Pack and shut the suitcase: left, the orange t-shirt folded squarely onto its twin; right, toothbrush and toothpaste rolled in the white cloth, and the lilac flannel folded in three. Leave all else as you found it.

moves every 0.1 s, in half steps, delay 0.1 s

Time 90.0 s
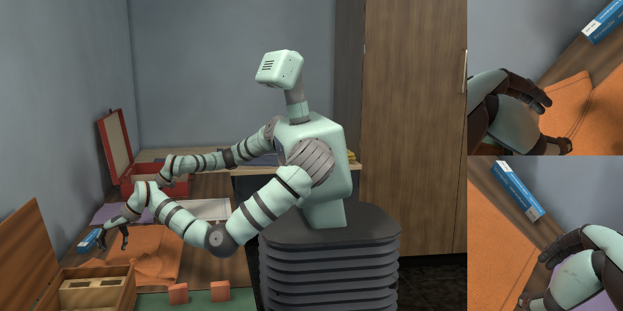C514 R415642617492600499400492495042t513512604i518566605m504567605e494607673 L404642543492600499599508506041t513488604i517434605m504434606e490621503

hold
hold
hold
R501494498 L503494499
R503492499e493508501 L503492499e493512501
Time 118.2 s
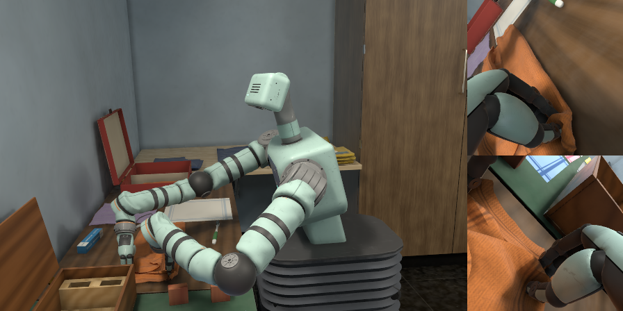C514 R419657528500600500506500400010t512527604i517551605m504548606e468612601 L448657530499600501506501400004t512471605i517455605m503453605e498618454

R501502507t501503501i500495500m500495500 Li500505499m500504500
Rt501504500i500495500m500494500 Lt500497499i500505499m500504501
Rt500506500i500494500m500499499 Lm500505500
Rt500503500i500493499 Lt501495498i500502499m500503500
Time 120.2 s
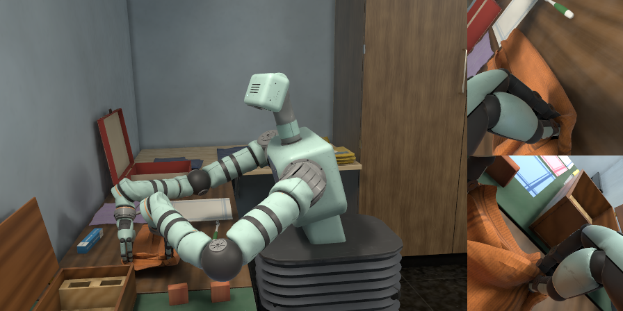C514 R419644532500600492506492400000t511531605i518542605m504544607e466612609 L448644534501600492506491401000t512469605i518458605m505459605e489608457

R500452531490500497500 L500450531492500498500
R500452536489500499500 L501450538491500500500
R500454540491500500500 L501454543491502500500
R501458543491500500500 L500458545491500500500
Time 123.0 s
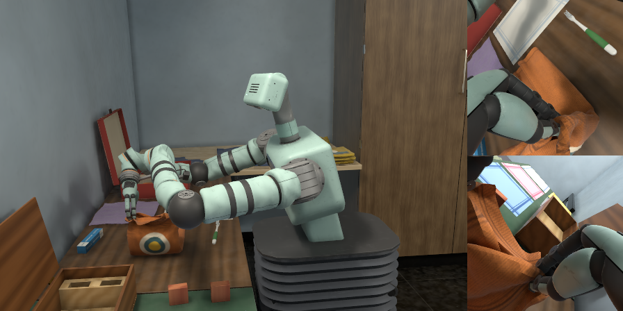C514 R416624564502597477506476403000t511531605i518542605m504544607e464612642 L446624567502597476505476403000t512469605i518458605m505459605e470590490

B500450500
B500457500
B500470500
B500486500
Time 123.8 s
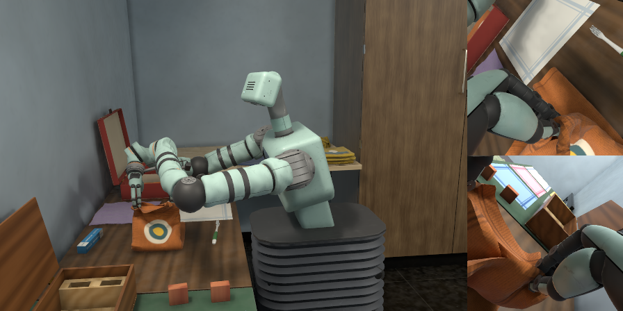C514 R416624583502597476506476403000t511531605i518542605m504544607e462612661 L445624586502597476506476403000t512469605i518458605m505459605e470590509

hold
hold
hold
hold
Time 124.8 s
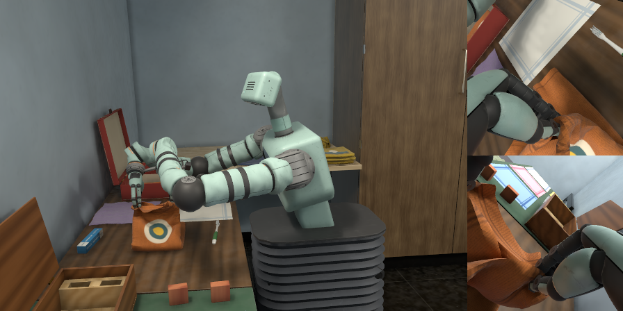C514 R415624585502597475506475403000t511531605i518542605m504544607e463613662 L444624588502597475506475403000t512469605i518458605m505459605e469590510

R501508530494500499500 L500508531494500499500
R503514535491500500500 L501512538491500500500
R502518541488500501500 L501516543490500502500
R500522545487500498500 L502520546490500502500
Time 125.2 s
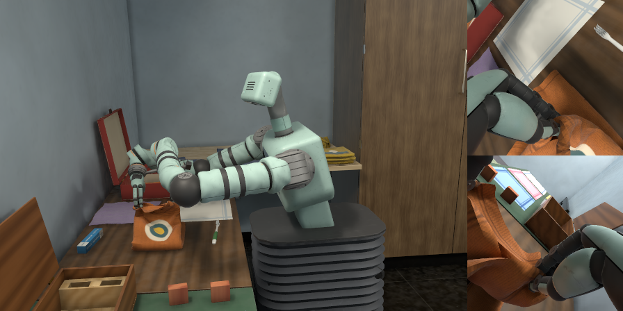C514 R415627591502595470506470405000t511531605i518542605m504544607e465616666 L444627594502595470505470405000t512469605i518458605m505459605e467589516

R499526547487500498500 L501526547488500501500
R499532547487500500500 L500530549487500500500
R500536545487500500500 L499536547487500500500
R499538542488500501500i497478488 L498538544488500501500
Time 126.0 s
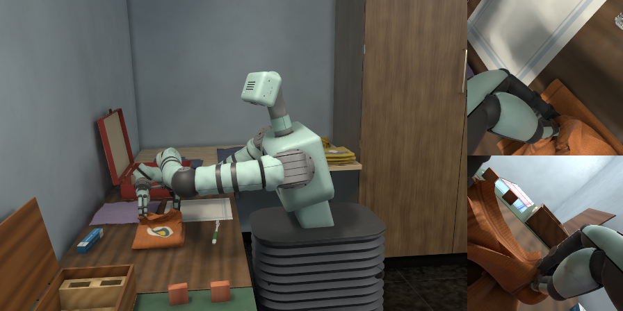C514 R414645608503588453505453412000t510532604i518541605m504544607e475630675 L443644612503588452505452412000t512469605i518458605m505459605e464594544

R502528505496502500500 L502528505497500501500
R503520504497502501500 L501520503497500501500
L502510501
R503500499
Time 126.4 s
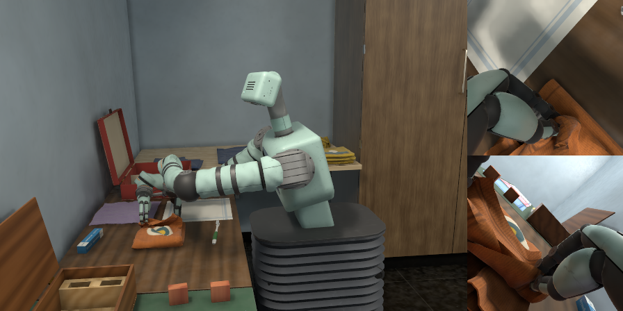C514 R414650609503587450505450414000t510532604i518541605m504544607e477633675 L443650614503586450505450414000t512469605i518458605m505459605e465596547

hold
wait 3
R502496496
L503498495
hold
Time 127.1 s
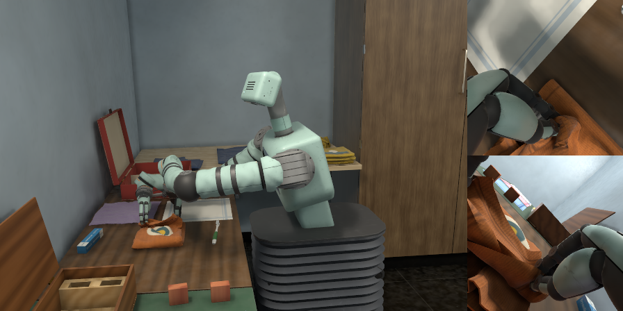C514 R414650609503587450505450413000t510532604i518541605m504544607e477633675 L443650613503587450505450414000t512469605i518458605m505459605e465596546

hold
L503496499
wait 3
Rt506528486i498484491m500489493 Lt504469485i498518491m499505496
Rt504509496i499501499m500503498 Lt502489495i499501498m499493499
Rt503489500i500517500m500513499 Lt501509499i500484500m499486501
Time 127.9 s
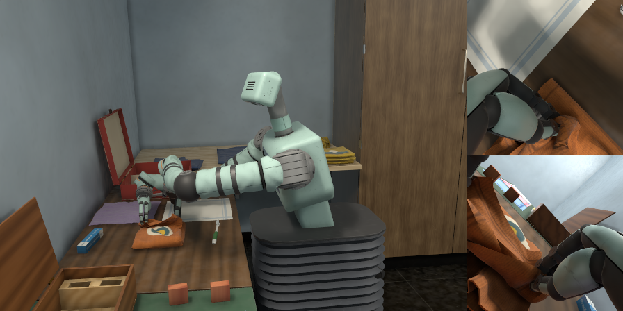C514 R414650609503587450505450413000t510532604i518542605m502544606e477633674 L443650613503587450505450414000t512469605i518458605m504458604e465596546

Rt503483500i500520500m502518500 Lt501515500m500482501
Rt503480501i500520499m502516499 Lt501519500i500480499m501482501
Rt501488500i500510499m501508499 Lt500512500i500489500m500490500
Rt500496500i500503500 Lt500504500i500495500m500496500
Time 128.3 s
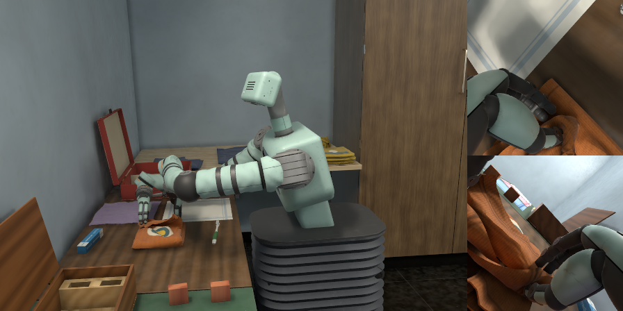C514 R414650609503587450505450413032t513517604i518562605m504562605e477633674 L443650613503587450505450414030t513482605i518440605m504439605e465596546

Rt500501500i500499501
Lt500499500m500501500
Ri500499500
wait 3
R503496499504500502500 L503498499503500499500
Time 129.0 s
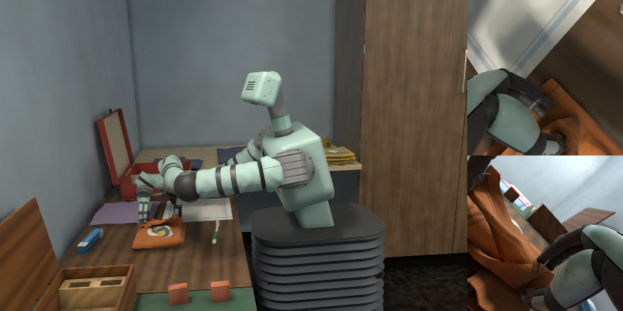C514 R414650609503587450505450413033t513517604i518562605m504563605e477633674 L443650613503587450505450414033t513484604i518438605m503438605e465596546

R503496499506500501500 L503498499506500501500
R503496499509500500500 L501496498508500502500
R503498499511500501500 L501496498509500500500
R503498499511500501500 L503498499509500500500
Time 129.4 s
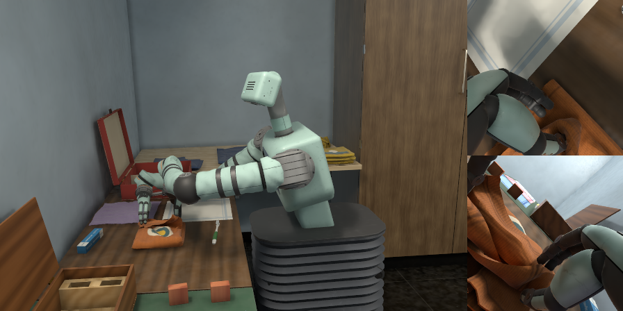C514 R414650609502589455505455411033t513517604i518562605m504563605e476632675 L443650613503589454505454411033t513484604i518438605m503438605e465597544

R502498501513500500500 L502498501511500501500
R501498503515500501500 L502498501513500500500
R503498504515500501500 L504498502515500501500
R503498504517500502500 L503500504515500501500
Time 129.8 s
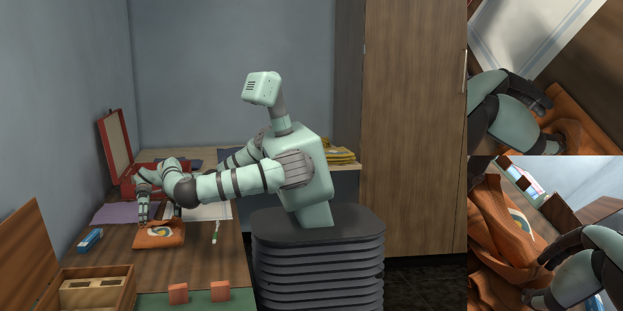C514 R414650610502593464505464407033t513517604i518562605m504563605e475630676 L443650614503593462505462408033t513484605i518438605m503438605e465600541

R502498505519498503500 L502500505517500502500
R503500508520498501500 L502498505517500502500
R502500510520500501500 L502498505518500500500
R502500510521500502500 L502500505520498501500
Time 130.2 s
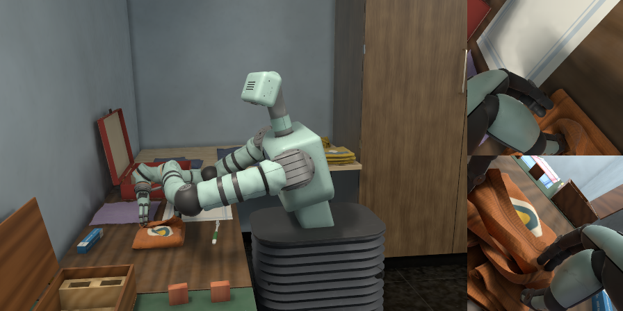C514 R414651612501598478506478403033t513517604i518562605m504563605e473627677 L443651616502597474505474404033t513484605i518438605m503438605e466604537

R503498513521500502500 L501500507519500503500
R501498516521500502500 L503500508520500501500
R501500521524500501500 L502500510520500501500
R501500525524500501500 L501500512520500501500
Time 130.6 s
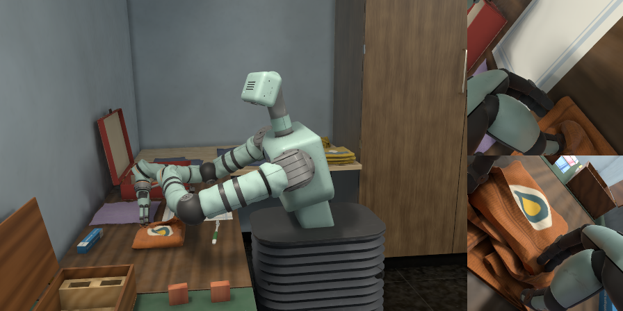C514 R413652617500600497506497400033t513517604i518562605m504563605e471622678 L443652619501600491506491401033t513484605i518438605m503438605e469611532

R501500534518500500500 L501500516519500503500
R500498545511500501500 L502500519519500503500
R500496549506502501500 L502500528515500501500
R498494548502504501500 L500500536511500501500
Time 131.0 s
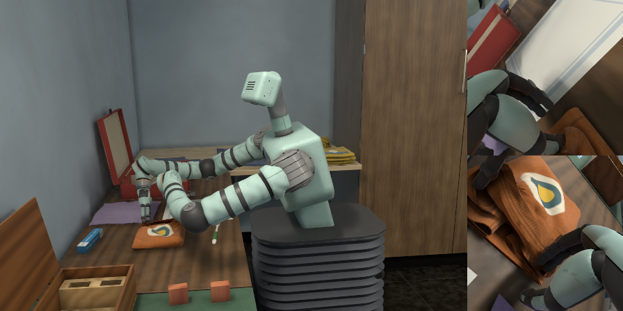C514 R413652627499600507505507400033t513517604i518562605m504563605e471619683 L443652624500600504506504400033t513484605i518438605m503438605e471616533

R499488542500508500500 L500498536508500502500
R500480536497510501500 L498496530506500501500
R500470531496510500500 L498488521
R502466528494510499500 L498478513
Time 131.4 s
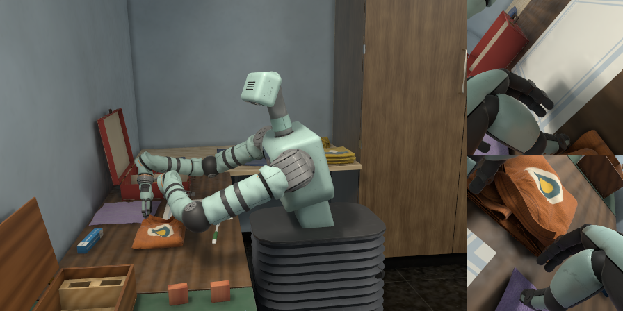C514 R412649635500600505499505400033t513517604i518562605m504563605e473618689 L442652631500600508506508401033t513484605i518438605m503438605e471617538

R502464523496510500500 L498470508
R502462519496508500500 L497466505
R502464514497508501500 L498466504
R502468510498506499500 L497468501
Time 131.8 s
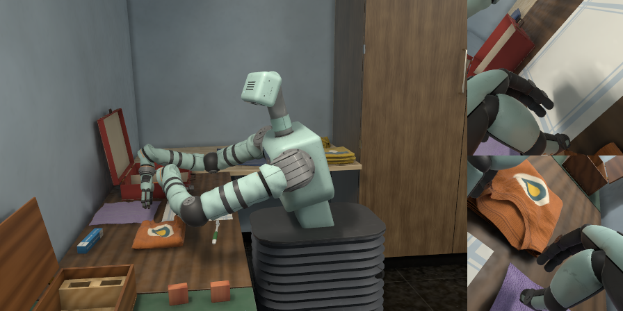C514 R412641640500600502492501400033t513517604i518562605m504563605e475615694 L441645633500600508506508401033t513484605i518438605m503438605e469613540

R501472507498504499500 L498472499
R502478505497504501500 L501476498
R503484504 L501484498
hold
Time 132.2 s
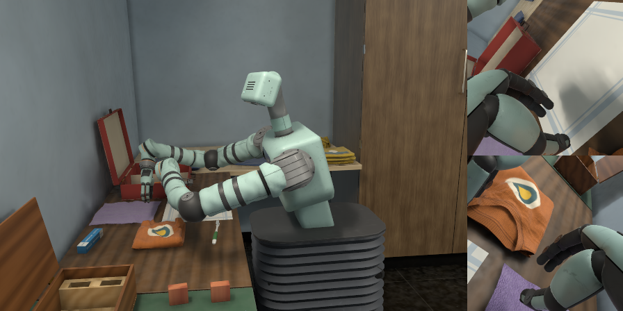C514 R412637642500600500489500401033t513517604i518562605m504563605e475613696 L440641633500600508506508401033t513484605i518438605m503438605e468610540

hold
R503488508 L500496491t500501500i500499500m500499500
R505476521500502500500 L496496482t500503500i500497500m500497500
R509466531 L492498476498500499500
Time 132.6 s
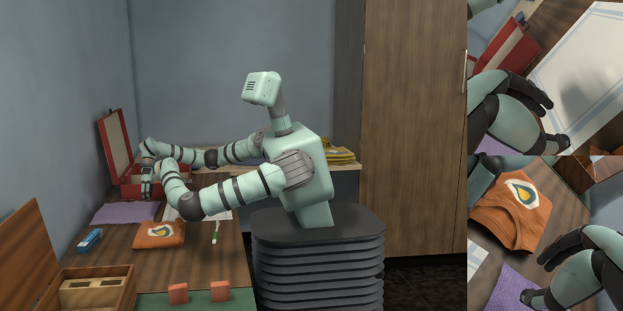C514 R412635644500600500488500401033t513517604i518562605m504563605e476612698 L439641632500600509506509401035t513484604i518437605m503437605e468610539

R512460538501502498500 L488500470496500500500
R516452544501502498500e509478522 L484500465m500499500
R519446547500504500500 L485500463497500501500
R520444548500504500500 L483502462496500500500
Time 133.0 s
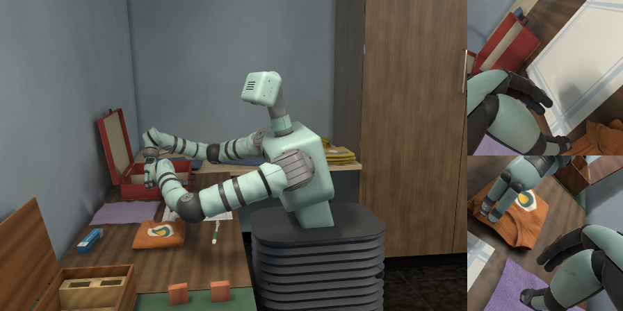C514 R415627653500600500487500401033t513517604i518562605m504563605e478608702 L436642626500600506506506400039t513486604i518435605m503435605e468610536

R525440548500504500500 L484502465496500500500
R529440544501504498500 L484506470496500500500
R532442539501504498500 L485510472496500500500
R532448534500504500500 L486516475496500500500
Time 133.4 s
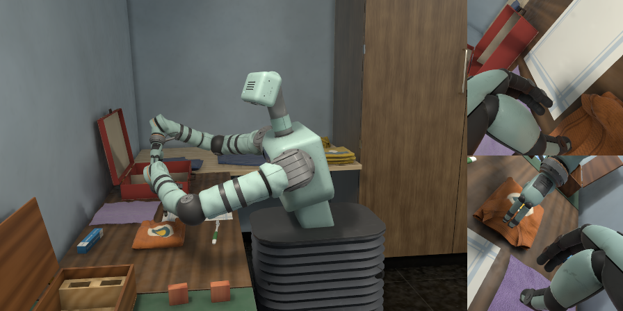C514 R421613664500600500483500401033t513517604i518562605m504563605e484598712 L432644618500600503506503400039t513486604i518435605m503435605e468610531

R531454527500504500500 L490520479496500500500
R526464520500504500500 L494518486
R521472513 L495512488
R513482506 L499504493
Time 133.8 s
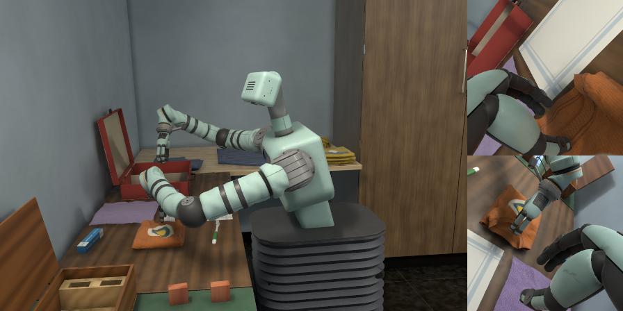C514 R426605670500600500480500402033t513517604i518562605m504563605e489593717 L429648615500600501506501400039t513486604i518435605m503435605e469612531

R504492500
L501498498
L501498498498500499500
L503496499
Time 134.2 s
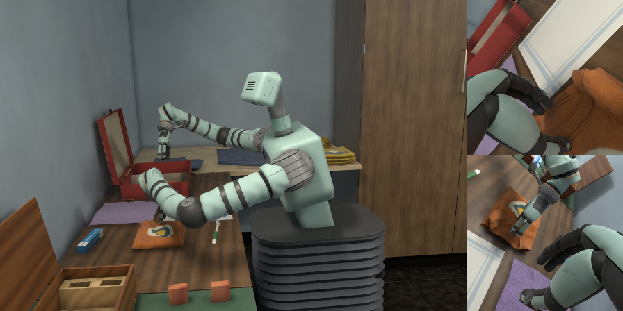C514 R427605670500600500480500402033t513517604i518562605m504563605e490592717 L429649614501600500506500400039t513486604i518435605m503435605e469612531

hold
hold
hold
L501502498
L503514499
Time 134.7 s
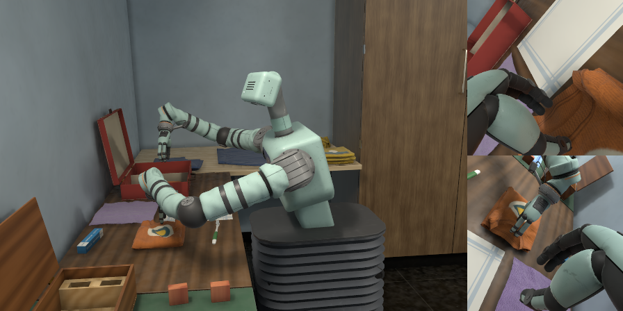C514 R427605670500600500480500402033t513517604i518562605m504563605e489592717 L429649614501600500506500400039t513486604i518435605m503435605e469611531

L504520497
L504522497
L503522499
L503520499
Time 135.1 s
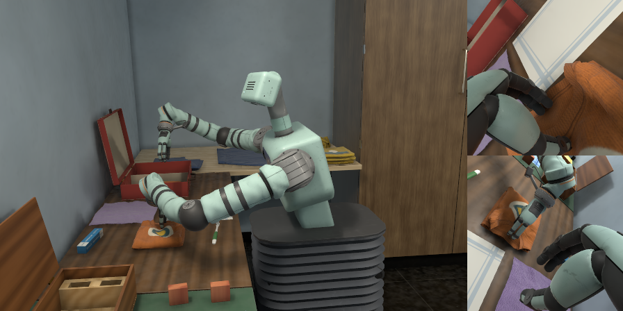C514 R427605670500600500480500402033t513517604i518562605m504563605e489592717 L429654614501600500506500400039t513486604i518435605m503435605e470615532

L503518499
L501516498
hold
L502510496
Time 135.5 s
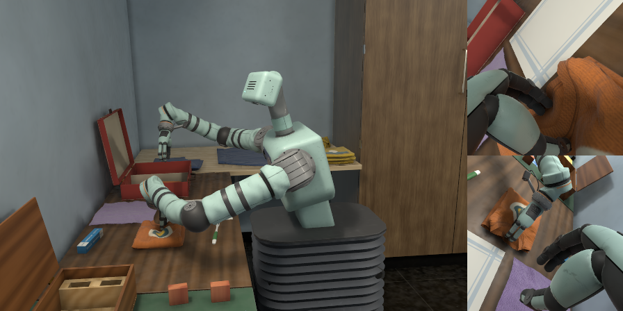C514 R427604670500600500480500402033t513517604i518562605m504563605e489592717 L429656614500600499506499400040t512487604i518435605m503435605e470615532

L502506496502500501500i500499500
hold
L502506496m500499500
L502504496
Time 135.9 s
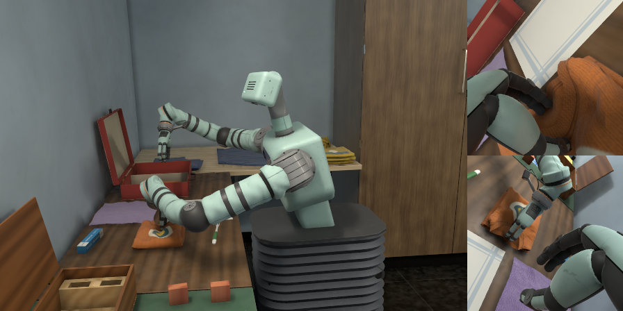C514 R427605670500600500480500402033t513517604i518562605m504563605e489592717 L429656614500600499506499400040t512487604i518435605m503435605e470615532

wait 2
Li500501500
L502504496t500495500i500505500m500505500
L501502494
L502504492i500505500
L504504493t500496500i500505500m500505500
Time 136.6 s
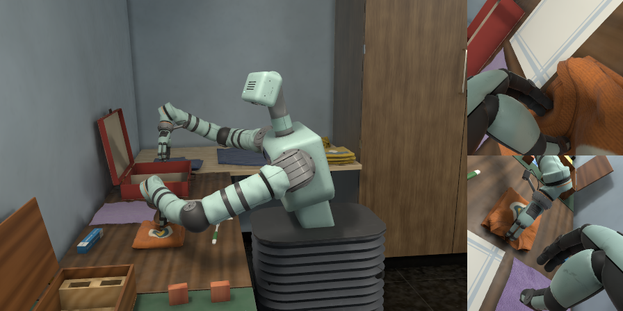C514 R427605670500600500480500402033t513517604i518562605m504563605e489592717 L429656614500600499506499400035t513485604i518438605m503437605e470615532

L504502493t500496500i500505500m500505500
L502504492i500505500m500505500
L502504492t500497500i500505500m500505500
L504504493t500497500i500505500m500505500
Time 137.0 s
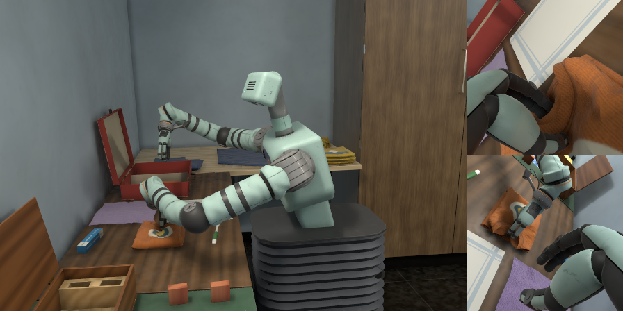C514 R427605670500600500480500402033t513517604i518562605m504563605e489592717 L429656613500600500506500400026t513481604i518443605m503443605e471615530

L504504493t500497501i500505500m500505500
L502504492i500505500m500505500
L502504492t500497501i500505500m500505500
L503506490t500496500i500506500m500506500
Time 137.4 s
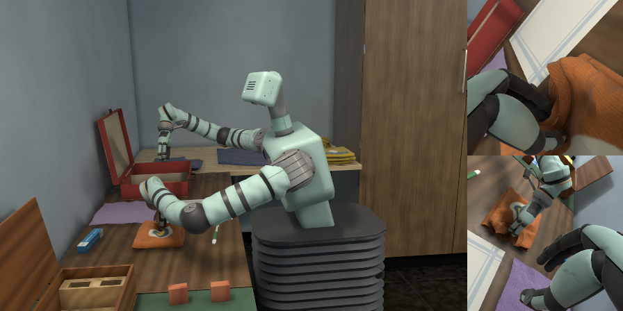C514 R427605670500600500480500402033t513517604i518562605m504563605e489592717 L429656612500600500506500400017t513478604i518449606m503448605e471616529

L503506490t500495500i500506500m500506500
L502504492t500495500i500507499m500506499
L501504494i500508499m500507499
L501506494t500495500i500508498m500507499
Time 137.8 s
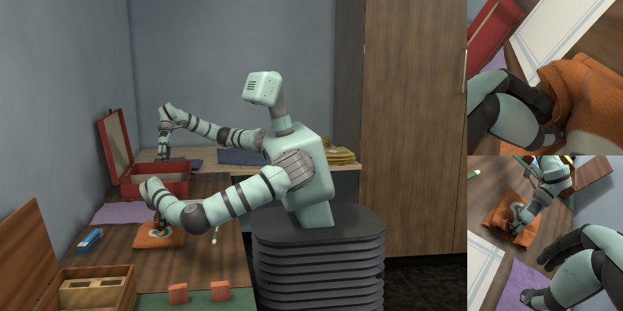C514 R427605670500600500480500402033t513517604i518562605m504563605e489592717 L430656611500600500506500400007t512473605i518454606m503453606e471616528

Lt501500500m500507499
Lt501497499i499504498m500503498
Lt502483495i498513495m501508496
Lt503471488i497520491m501511494
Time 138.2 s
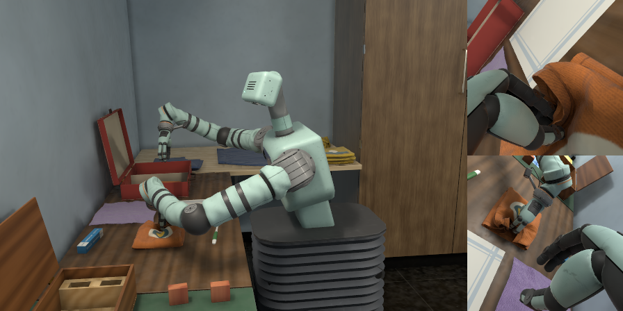C514 R427605670500600500480500402033t513517604i518562605m504563605e489592717 L430656611500600500506500400005t512473605i518456606m503455607e471616528

Lt505465483i497524487m501514492
Li497524487
Lt505466482m502514492
hold
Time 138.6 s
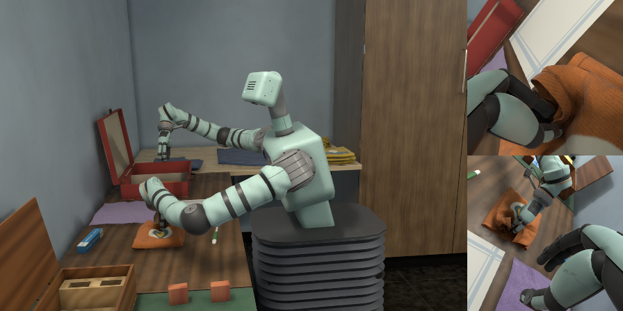C514 R427605670500600500480500402033t513517604i518562605m504563605e489592717 L430656610500600500506500400002t512471605i518458606m505456606e471616528

L502498496503500499500
L501486494504500500500i497524487
L500472491508500502500
L501458489513500502500
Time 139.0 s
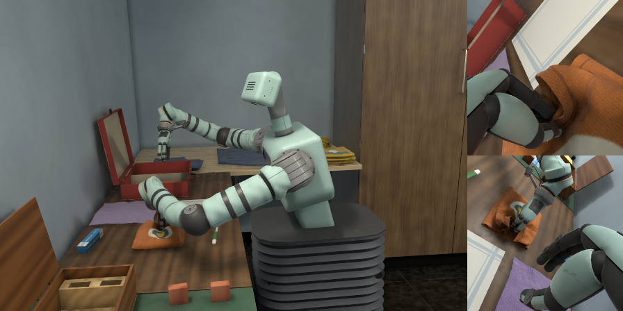C514 R426605670500600500480500402033t513517604i518562605m504563605e489592717 L429654610500600502506502400001t512471604i518457606m503456606e471616527

L503448486515500501500t505466482
L504444479518500500500
L503446477518500500500m502514492
L502452474517500502500
